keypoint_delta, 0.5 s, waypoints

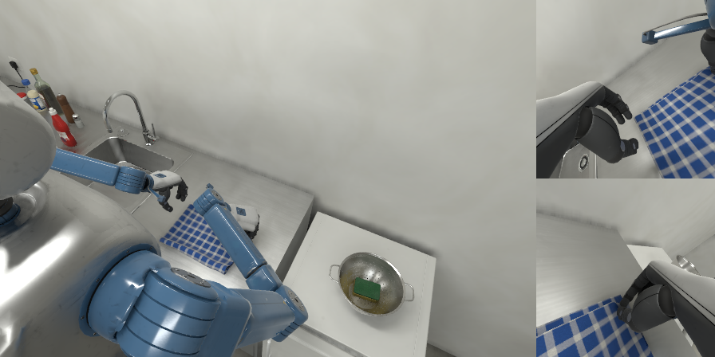R -61 1063 714, 1 100 2, 98 -1 20, 0, tips 22 57 174, 23 77 175, 9 62 99, -14 57 88, -30 57 79. L -354 976 791, 1 100 2, -44 2 -90, 45, tips 22 -34 176, 34 -99 178, 9 -100 178, -14 -57 94, -30 -55 85. Camera 1149, 2 72 69, 100 -3 0

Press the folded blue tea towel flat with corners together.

R503468497499500500499500501t500499501i500502501m500501493r499501494l500502494 L500500500503500504499500496t500501500i500500500m500499500r500500500l501500499
